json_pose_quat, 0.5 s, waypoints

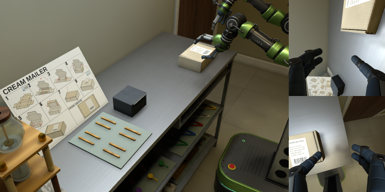R 466 -169 183, 28 -19 -94, -20 -97 13, 71, tips 0 -45 145, 12 43 147, -12 43 147. L 434 171 182, 85 -5 -53, -53 3 -85, 69, tips 0 44 146, 12 -43 146, -12 -42 146. Base. Camera -14 1488 891, 41 -69 -59, -86 -51 0
{"right": {"position": [0.466, -0.169, 0.183], "rotation": [0.082, 0.981, -0.092, 0.152], "gripper": 0.071, "thumb": [0.000, -0.045, 0.145], "index": [0.012, 0.043, 0.147], "middle": [-0.012, 0.043, 0.147]}, "left": {"position": [0.434, 0.171, 0.182], "rotation": [0.333, -0.599, 0.637, -0.353], "gripper": 0.069, "thumb": [0.000, 0.044, 0.146], "index": [0.012, -0.043, 0.146], "middle": [-0.012, -0.042, 0.146]}, "base": [0.000, 0.000, 0.000]}

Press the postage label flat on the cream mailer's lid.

{"right": {"position": [0.466, -0.152, 0.175], "rotation": [0.074, 0.984, -0.096, 0.133], "gripper": 0.054, "thumb": [0.000, -0.033, 0.145], "index": [0.012, 0.031, 0.147], "middle": [-0.012, 0.031, 0.147]}, "left": {"position": [0.435, 0.172, 0.182], "gripper": 0.070, "middle": [-0.012, -0.043, 0.146]}}
